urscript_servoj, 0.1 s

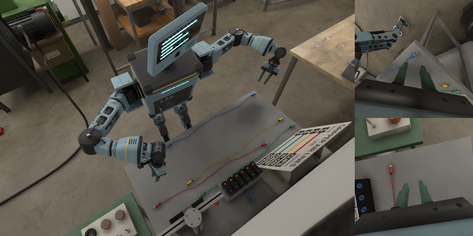R joints 123 50 -110 115 -103 91 -33, 468 -305 101, 13 -33 -94, -98 -16 -8, 26. L joints 116 115 -101 89 119 -93 98, 214 618 99, 10 -53 -84, 83 52 -23, 32. Torso joints 450. Base. Camera 881 -269 1119, -55 19 -81, 45 89 -10
servoj([2.1502, 0.8807, -1.9239, 2.0099, -1.7952, 1.5847, -0.5829]) # right
rq_move(195) # right
servoj([2.0279, 2.0145, -1.7642, 1.5447, 2.0848, -1.6182, 1.7067]) # left
rq_move(181) # left
set_torso([0.450])
set_base([0.000, 0.000, 0.0000])

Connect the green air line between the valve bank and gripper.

servoj([2.1318, 0.8202, -1.9098, 1.9570, -1.7959, 1.5735, -0.5600]) # right
servoj([2.0044, 1.9370, -1.7421, 1.5643, 2.0257, -1.5767, 1.7418]) # left
set_base([0.000, 0.000, -0.0001])
